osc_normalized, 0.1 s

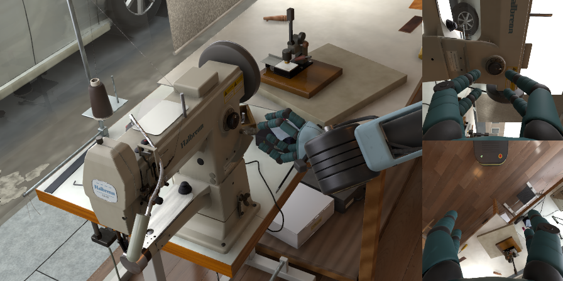R 513 20 1272, 0 0 -100, 0 100 0, 112, tips 19 -66 131, 19 66 131, -19 66 131, -19 -66 131. L 469 503 1063, 71 71 0, 0 0 100, 39, tips 19 28 131, 19 -27 131, -19 -28 131, -19 27 131. Camera -499 794 1782, 80 -14 -58, -24 -97 -10

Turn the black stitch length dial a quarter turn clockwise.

[0.000, 0.000, 0.000, 0.000, 0.000, 0.000, -1.00, 0.000, 0.000, 0.000, 0.000, 0.000, 0.000, 0.000, 0.000, 0.000, 0.000, 0.000, 0.000, 0.050, 0.046, 0.012, 0.000, 0.000, 0.000, 0.30, 0.000, 0.000, 0.000, 0.000, 0.000, 0.000, 0.000, 0.000, 0.000, 0.000, 0.000, 0.000]
